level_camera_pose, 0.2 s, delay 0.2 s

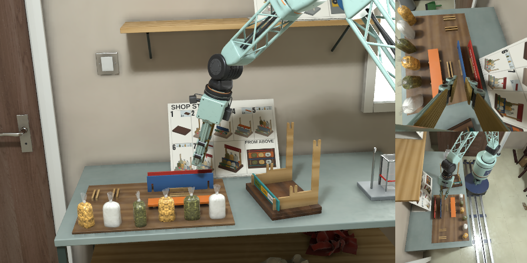R -12 603 1578, -27 95 13, 26 -6 96, 26. Base. Camera 743, -1 31 95, 100 3 0
R497651645473595513526494596026 B500500500

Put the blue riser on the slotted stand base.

R483655650471596501498499600026
